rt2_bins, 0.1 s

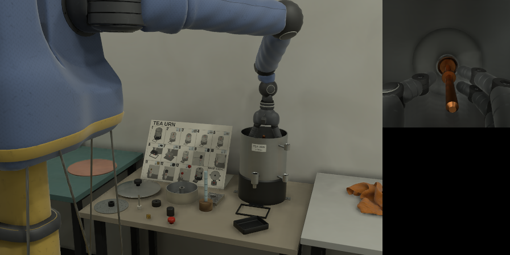R 918 -336 215, -3 1 -100, -11 99 1, 34, tips 0 -28 177, 15 28 178, -15 29 178. Base. Camera -774 -907 779, 85 46 -26, 48 -88 -1

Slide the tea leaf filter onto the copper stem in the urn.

0 129 128 144 128 128 128 195 128 128 128 128 128 128 128 128 128 128 128 128
